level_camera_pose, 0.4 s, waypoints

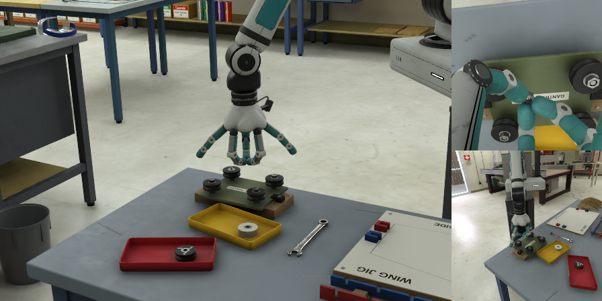R 27 610 1548, 1 100 -1, -2 -1 -100, 9, tips 0 -12 132, 112 -36 129, 8 11 132, -7 10 132, -112 -37 130. Base. Camera 690, -1 35 94, 100 4 0
R507652637501600499498499400009t500500500i500500500m500500500r500500500l500500500 B500500500

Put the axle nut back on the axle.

R503652639501600497567497426000t500506495m496495496r503496496
